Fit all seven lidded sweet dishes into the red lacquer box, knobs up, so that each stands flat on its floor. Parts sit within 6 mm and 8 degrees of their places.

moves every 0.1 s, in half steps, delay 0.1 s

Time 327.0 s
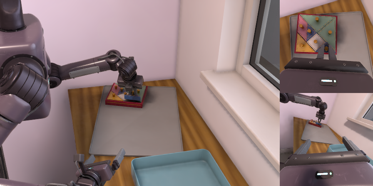C530 R474704504529507595587457477110e382677438 L492724646510584553598500481013e402687615

L497500501500490500500
L498504499
L498506499
L498508499
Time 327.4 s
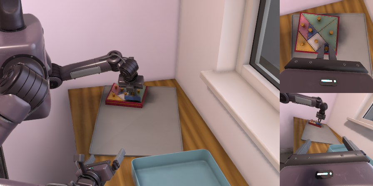C530 R474704504529507595587457477110e382677438 L492725646507585553599500486013e403688615

L498510499
L498508499
L498508499
L498510499
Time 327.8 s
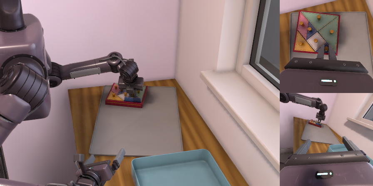C530 R474704504529507595587457477110e382677438 L492727646508584553599500486013e402687616

L498510499
L498510499
L498510499
L498508499
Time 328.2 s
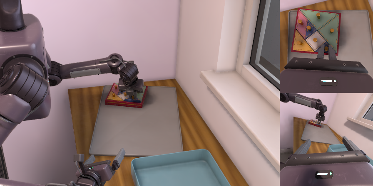C530 R474704504529507595587457477110e382677438 L492730646507585553599500486013e402686618

L498508499
L498510499
hold
hold
